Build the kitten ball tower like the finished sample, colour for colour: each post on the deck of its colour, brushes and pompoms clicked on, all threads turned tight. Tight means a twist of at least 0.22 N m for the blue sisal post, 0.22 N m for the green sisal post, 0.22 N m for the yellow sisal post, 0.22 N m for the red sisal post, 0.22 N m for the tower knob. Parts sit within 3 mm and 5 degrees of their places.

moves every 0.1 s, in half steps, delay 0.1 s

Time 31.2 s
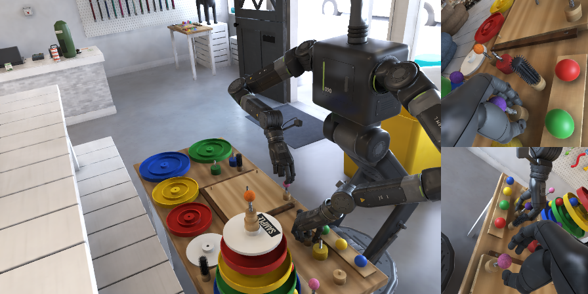C529 R540684513500600500521500402035t514522624i524572626m506572625r490540566l478539560e508631610 L548708457500600501593500463020t515472624i524437625m506436625r490460558l479460553e630623413

hold
Lt502482494r500499499
R493494505500502500500t501498501i500502500m500502500 L500490502500502500500
R482486511500506500500 L498472502500504500500t502481494i499509497r499499499l500499499
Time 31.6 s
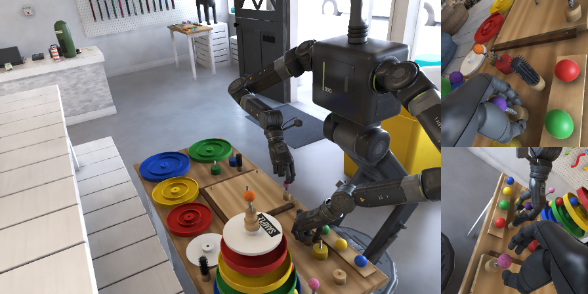C529 R540684513500600500521500402035t515522624i524572626m506572625r490540566l478539560e508631610 L548708457500600501593500463020t515472624i524437625m506436625r490459557l478459552e630622413

R458482524500514500500t500498500 L497444507500508500500r499499499
R428482542500522500500 L496410513498512500500r500498499
R405484556500526500500 L490392532498518500500m499510496
R393486562500528500500 L480392559500520500500e472470491
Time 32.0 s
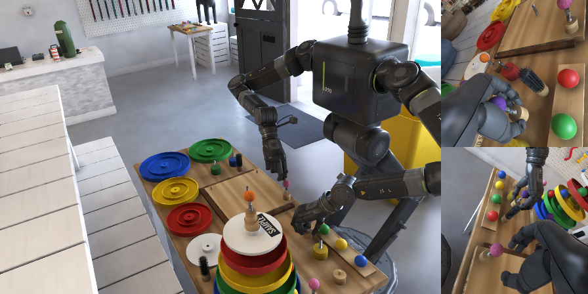C529 R529681518500600500510500401039t515520624i524574626m506574625r490540566l478539560e508626621 L548694458499600500590500457020t515472624i524437625m506436625r490457556l478458551e631615411

R391490563500530500500 L473412584502522498500t502478493i498510497m499511496e444490496
R389492563500532500500 L466434604500522498500t502477492i498511496m500512495e421512502
R389492563500532500500 L462456617500522500500e399528514
R389494563500530500500 L461474621500520500500
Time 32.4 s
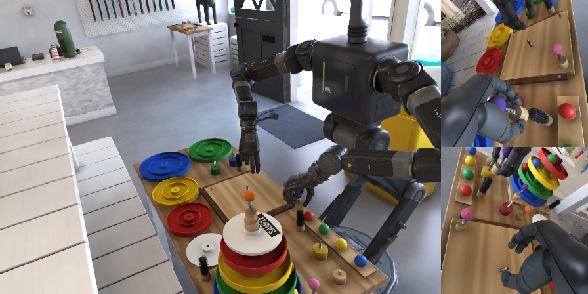C529 R507679531500600500489500401039t515520624i524574626m506574625r490540566l478539560e512618634 L542678476500600500583500444020t515471624i524437625m506436625r490457556l478458551e616617412

R391494561500530500500 L459486623500520500500
R391496561500530500500e511474526 L460492625500520500500
R395496560500530500500 L460496625502520500500
R397500559500530502500 L462502625502520500500
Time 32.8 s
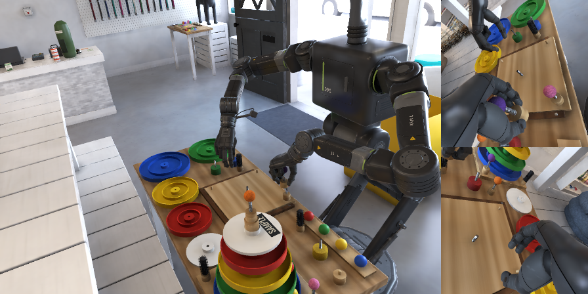C529 R487678542500600500470500405039t515520624i524574626m506574625r490540566l478539560e514614639 L534676498500600500575500434020t515471624i524437625m506436625r490457556l478458551e598623418

R415506548500524502500 L462506625500522502500t502476492
R443512533500518502500 L461510623500522502500i498512497e402520587
R471510518500510500500 L461512623500522502500e409514594
R491504506 L463516623500520502500i498512496e419514600
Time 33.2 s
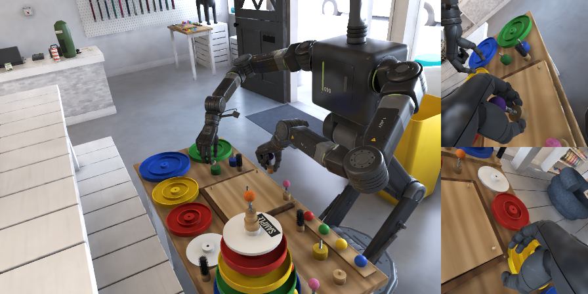C529 R469680552500600499453500412039t515520624i524574626m506574625r490540566l478539560e516613641 L525678527501600500562499422020t515471624i524437625m506436625r490457556l478458551e571629440

L465522620502520502500
L465530618502520502500
L466544606500520502500
L472562591500520502500
